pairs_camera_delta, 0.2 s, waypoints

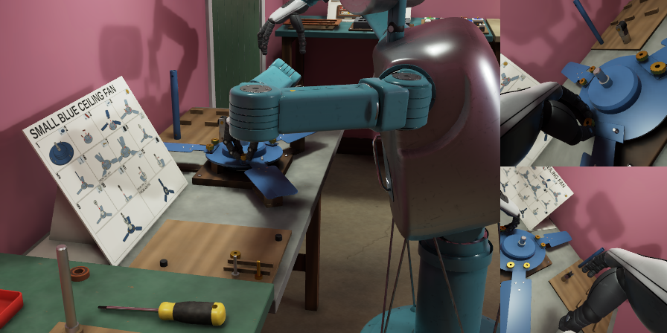R 89 -314 1775, 1 93 36, -100 3 -3, 86, tips 15 -4 124, 21 97 125, 4 98 125. L -14 -31 1572, 2 93 36, 88 15 -44, 11, tips 14 -33 124, 24 -59 126, 6 -59 126. Base. Camera 616, -2 -93 -36

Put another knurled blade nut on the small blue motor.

R: position x=+0 y=+0 z=+0 grip=+1 thumb thumb_x=+0 thumb_y=+0 thumb_z=+0 index index_x=+0 index_y=-1 index_z=+0 middle middle_x=+0 middle_y=+0 middle_z=+0 | L: position x=+0 y=+2 z=+1 rotation rx=+0.0 ry=+2.1 rz=+0.8 grip=-11 thumb thumb_x=+0 thumb_y=-13 thumb_z=-4 index index_x=-2 index_y=+6 index_z=-2 middle middle_x=+0 middle_y=+6 middle_z=-2 | base forward=+0 left=+0 turn_left=+0.0
